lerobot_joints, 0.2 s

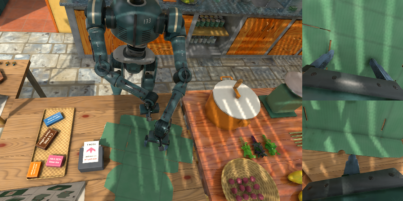R joints 61 -11 -83 54 63 -85 54, 437 114 67, -7 1 -100, 18 -98 -2, 0. L joints 63 13 -80 38 68 -63 18, 614 168 16, 15 -2 -99, -16 -99 0, 110. Torso joints 486. Base. Camera 991 22 1023, -57 10 -81, 0 99 12
{"right_j1.pos": 60.8, "right_j2.pos": -11.1, "right_j3.pos": -82.7, "right_j4.pos": 54.5, "right_j5.pos": 63.0, "right_j6.pos": -84.9, "right_j7.pos": 54.4, "right_grip.pos": 0, "left_j1.pos": 62.6, "left_j2.pos": 13.1, "left_j3.pos": -80.1, "left_j4.pos": 38.3, "left_j5.pos": 67.8, "left_j6.pos": -63.2, "left_j7.pos": 18.0, "left_grip.pos": 100, "t1.pos": 486.1, "forward.pos": 0.0, "left.pos": 0.0, "turn_left.pos": 0.0}

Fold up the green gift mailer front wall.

{"right_j1.pos": 61.4, "right_j2.pos": -11.5, "right_j3.pos": -82.4, "right_j4.pos": 53.0, "right_j5.pos": 62.6, "right_j6.pos": -84.2, "right_j7.pos": 53.5, "right_grip.pos": 0, "left_j1.pos": 61.8, "left_j2.pos": 12.1, "left_j3.pos": -80.0, "left_j4.pos": 36.0, "left_j5.pos": 68.6, "left_j6.pos": -63.0, "left_j7.pos": 16.5, "left_grip.pos": 100, "t1.pos": 485.2, "forward.pos": 0.1, "left.pos": 0.0, "turn_left.pos": 0.0}
